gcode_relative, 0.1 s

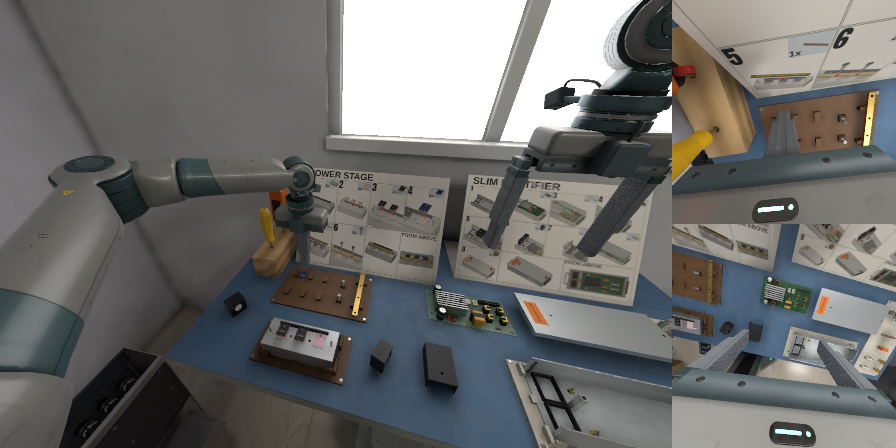R 473 -262 273, 0 0 -100, 0 -100 0, 128. L 626 174 49, -1 0 -100, -10 -99 0, 0. Base. Camera 145 13 483, 84 13 -53, 15 -99 0

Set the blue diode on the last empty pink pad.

G4 P0
